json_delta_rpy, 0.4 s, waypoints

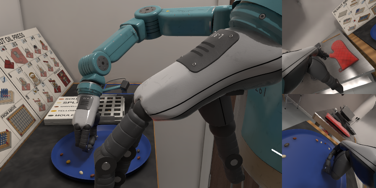R 529 -151 31, 2 5 -100, 39 92 5, 0, tips 18 37 106, 19 54 108, 7 44 65. L 446 244 237, 0 0 -100, -100 0 0, 96, tips 15 12 123, 21 -106 124, 4 -106 125. Base. Camera 517 422 391, -20 -92 -35, -98 21 0

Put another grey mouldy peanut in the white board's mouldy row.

{"right": {"position": {"x": 38.1, "y": -152.2, "z": 11.1}, "rotation": {"roll": 0.2, "pitch": 0.0, "yaw": 0.0}, "thumb": {"thumb_x": 0.8, "thumb_y": 4.0, "thumb_z": -2.1}, "index": {"index_x": 0.6, "index_y": -3.8, "index_z": -2.1}, "middle": {"middle_x": -0.1, "middle_y": 0.0, "middle_z": 0.7}}, "base": {"forward": -0.2, "left": -0.1, "turn_left": 0.0}}
